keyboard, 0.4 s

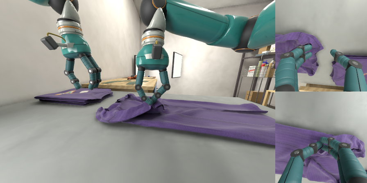R 40 80 260, -1 100 -6, -100 -1 -2, 0, tips 0 -5 141, 12 5 144, -12 6 144. L -180 41 312, 9 99 8, -96 7 27, 49, tips 0 34 146, 12 -33 147, -12 -33 147. Base. Head -26 12. Camera 166, 0 21 98, 100 0 0

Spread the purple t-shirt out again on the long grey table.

R> a1 r15 w28 k4 q4
